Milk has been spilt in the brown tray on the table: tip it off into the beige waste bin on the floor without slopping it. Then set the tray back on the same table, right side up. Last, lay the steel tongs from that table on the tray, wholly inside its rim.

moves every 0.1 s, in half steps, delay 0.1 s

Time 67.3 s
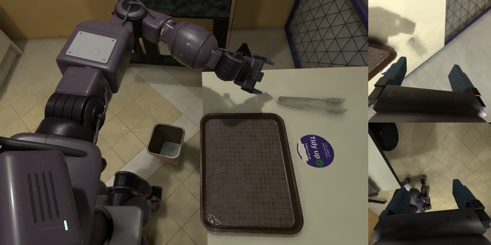C562 R537642160500600501497501400094e468552132 L563660375575562520535435568094e451614407

L569512496476484521500
L565518495476482521500
L563520494476482521500
L560522493475482521495
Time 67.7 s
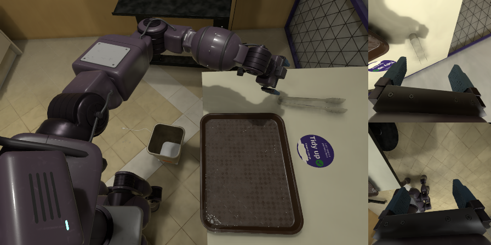C562 R537641160500600501497501400094e468552131 L578663374562577517535455582094e467627400

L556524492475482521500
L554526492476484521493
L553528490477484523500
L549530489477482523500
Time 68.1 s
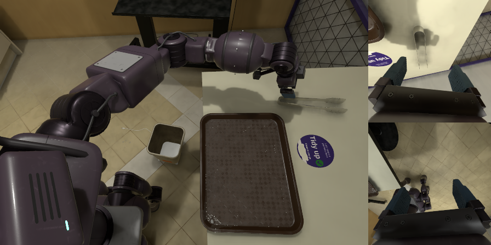C562 R537642160500600501497501400094e468552131 L591668372546588508529476593092e482634390

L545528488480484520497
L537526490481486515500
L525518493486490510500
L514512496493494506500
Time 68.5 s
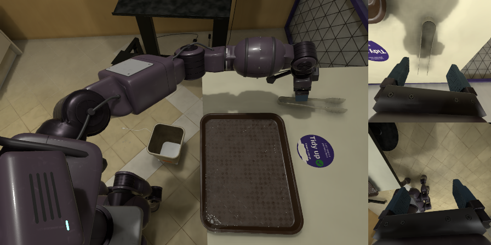C562 R537642160500600501497501400094e468552131 L600674370533594498521495598084e497636377

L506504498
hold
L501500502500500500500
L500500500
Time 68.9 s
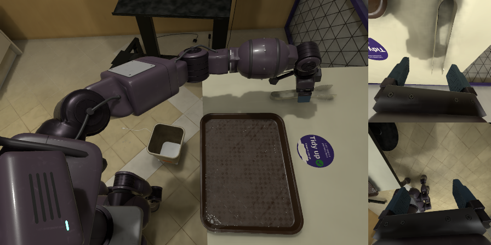C562 R537642159500600501497501400094e468552131 L601675369531595497519497598084e499636374

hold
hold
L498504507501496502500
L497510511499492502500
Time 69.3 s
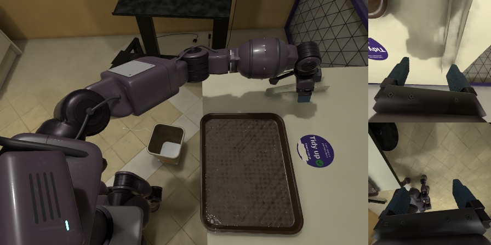C562 R537642160500600501497501400094e468552131 L601675369531595497519497598084e500635374

L494518518497484505500
L490526525498478507500
L493534527500478506500
L495540522499482504500
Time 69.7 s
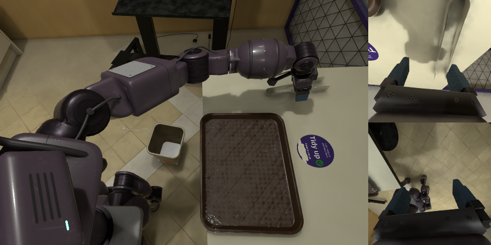C562 R537642159500600501497501400094e468552131 L599680374528596500506499600084e500636374

L501548512499488502500
L506556509
L507546504501498502500
L506538500
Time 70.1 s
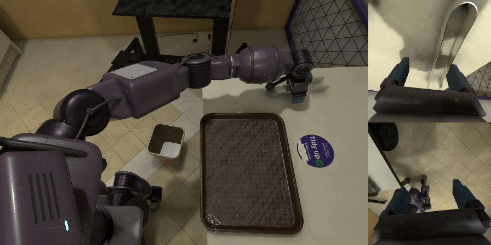C562 R537641159500600501497501400094e468552131 L600688377526597502498499600084e501639370

L504540499498500501460
L503538497496502501460
L503538497494502500460
L503536497491502498460
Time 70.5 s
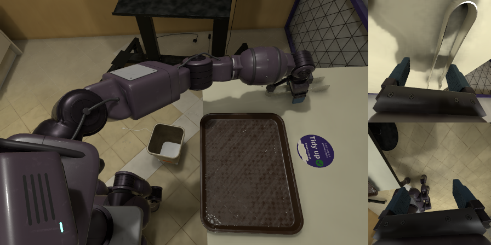C562 R537642159500600501497501400094e469552132 L600689378525597506497494600076e503638368

L501536489487502499460
L501538487488502501460
L501538487490502501460
L501538487489502499460
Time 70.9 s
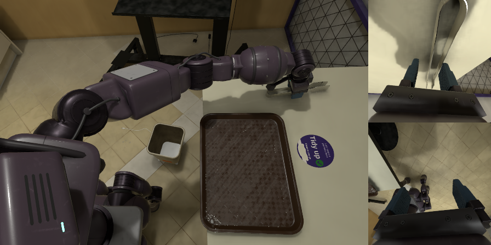C562 R537642159499600501497501400094e469552132 L600688378525597506498495600047e503638368

L501538489489500499460
L501538489490500501500
hold
L501538487490500501460
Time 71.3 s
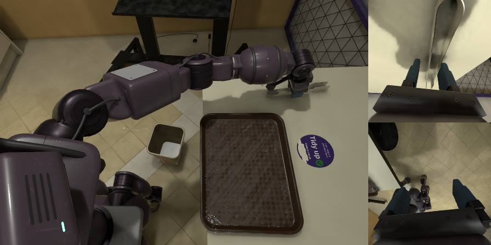C562 R537642159500600501497501400094e468553132 L600688378525597505498495600035e503638369

hold
L499540490
hold
hold
